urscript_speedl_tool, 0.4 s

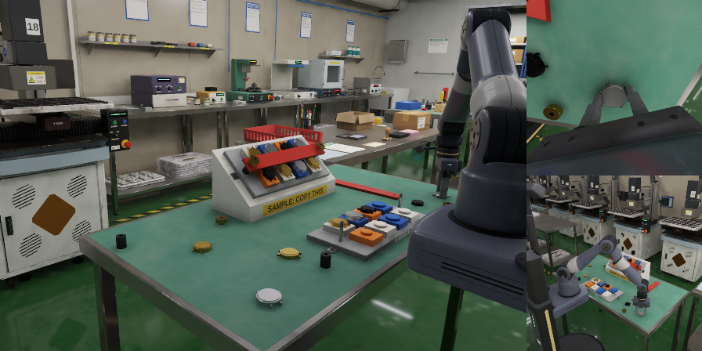R 590 390 1260, 0 100 0, 23 0 97, 44. Base. Camera 404, 1 27 96, 100 -3 0

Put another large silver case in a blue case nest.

speedl(in_tool([0.033, -0.040, -0.130, 0.00, 0.00, 0.37]), a=5)
rq_move(177)
set_base([0.000, 0.000, 0.000])
